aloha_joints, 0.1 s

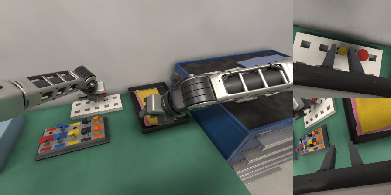R joints 93 62 -105 138 47 -55 -80, 411 -139 130, 56 32 -76, -5 -91 -42, 29. L joints 86 0 -113 43 -103 48 52, 678 32 47, 54 -3 -84, -5 -100 0, 28. Torso joints 403. Base. Head -20 40. Camera 120 -29 466, 72 -26 -64, -34 -94 0
[1.503, 0.004, -1.969, 0.754, -1.791, 0.840, 0.913, 0.25, 1.628, 1.084, -1.839, 2.401, 0.825, -0.965, -1.392, 0.26, 0.403, 0.000, 0.000, 0.000, -0.350, 0.698]

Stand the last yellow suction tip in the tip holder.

[1.503, 0.002, -1.969, 0.754, -1.792, 0.840, 0.915, 0.00, 1.628, 1.084, -1.839, 2.401, 0.826, -0.965, -1.393, 0.26, 0.403, 0.000, 0.000, 0.000, -0.350, 0.698]
